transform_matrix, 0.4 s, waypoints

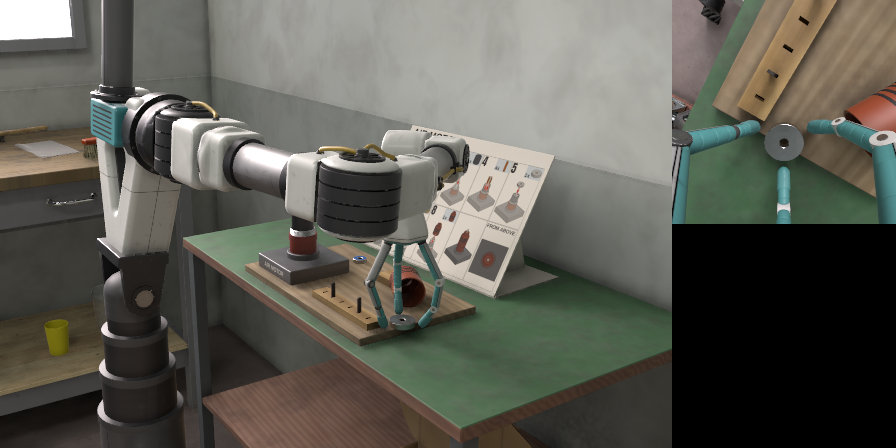R 370 -344 851, 0 0 -100, 100 1 0, 62, tips 0 -38 200, 32 18 200, -33 18 200. Camera -433 -1378 1424, 52 80 -30, 84 -54 0
matrix: -0.011 1.000 0.002 0.370 1.000 0.011 0.004 -0.344 0.004 0.002 -1.000 0.851; gripper: 0.062; thumb: 0.000 -0.038 0.200; index: 0.032 0.018 0.200; middle: -0.033 0.018 0.200

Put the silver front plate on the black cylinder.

matrix: 0.000 1.000 0.000 0.370 1.000 0.000 0.000 -0.344 0.000 0.000 -1.000 0.845; gripper: 0.056; thumb: 0.000 -0.032 0.200; index: 0.027 0.016 0.200; middle: -0.028 0.015 0.200
